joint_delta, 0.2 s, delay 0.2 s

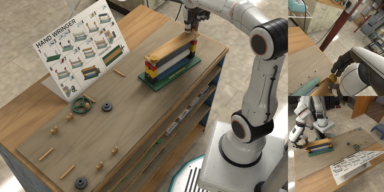R joints 43 2 106 -53 62 52, 398 -443 195, -2 1 -100, -8 -100 -1, 30, tips 22 40 176, 34 92 178, 9 92 177, -14 59 84, -31 57 76. Torso joints 410. Camera 212 754 1172, 20 -59 -78, -94 -33 1

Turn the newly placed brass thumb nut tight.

R579450556764293128502t499500501i500501501m500501500r500499508l501499506
